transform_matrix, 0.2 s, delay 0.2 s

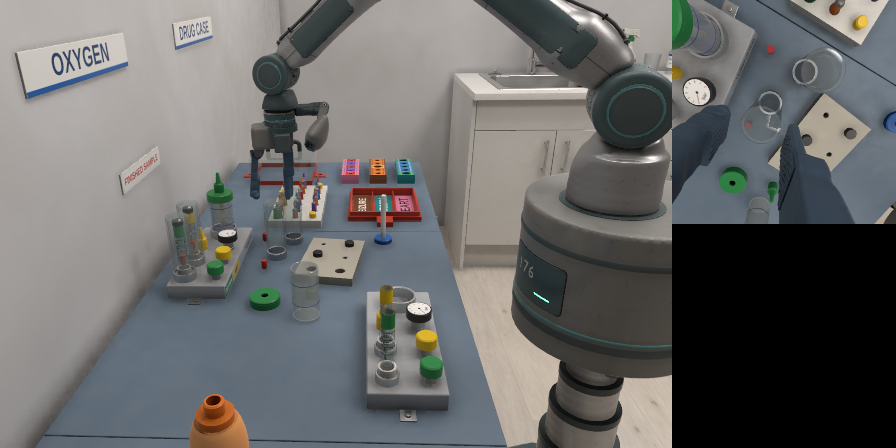R 567 -331 151, -1 0 -100, -100 10 1, 53. Base. Camera 722 763 549, -22 -89 -40, -97 24 -2
matrix: -0.096 -0.995 -0.010 0.567 -0.995 0.096 0.000 -0.331 0.001 0.010 -1.000 0.151; gripper: 0.053
base: 0.000 0.000 0.000

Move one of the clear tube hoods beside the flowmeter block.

matrix: -0.096 -0.995 -0.010 0.571 -0.995 0.096 0.005 -0.331 -0.004 0.010 -1.000 0.119; gripper: 0.047
